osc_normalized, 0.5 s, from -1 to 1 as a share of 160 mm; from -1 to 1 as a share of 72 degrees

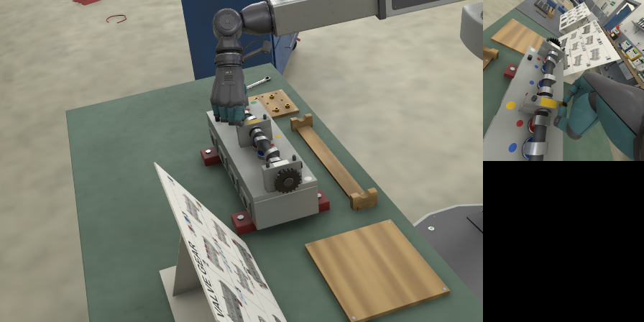R 766 -8 144, -1 -1 -100, 39 92 -1, 0, tips 18 35 103, 19 59 104, 7 35 83, -8 31 75, -17 31 66. Base. Camera 1052 1185 850, -19 -81 -55, -95 30 -12

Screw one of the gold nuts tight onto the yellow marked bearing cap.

[-0.013, -0.007, 0.000, -0.006, -0.003, -0.793, 1.00, -0.004, 0.015, -0.002, 0.001, -0.013, -0.002, 0.001, -0.011, -0.039, 0.002, -0.011, -0.041, 0.003, -0.001, -0.046, 0.000, 0.000, 0.000]
